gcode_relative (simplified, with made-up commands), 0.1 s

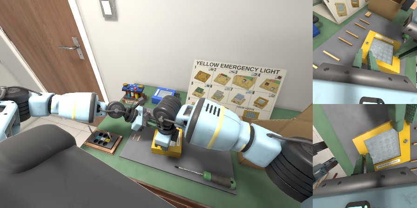R 383 129 952, 0 -1 -100, 99 11 0, 8. L 467 207 953, 42 -72 -55, -87 -50 -1, 16. Base. Camera 130 38 1416, 67 35 -66, 46 -89 0

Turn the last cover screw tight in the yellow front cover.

T1 G91 G1 X-0.4 Y-0.4 Z-0.3 A0.1 B0.0 C-12.8 S0.0
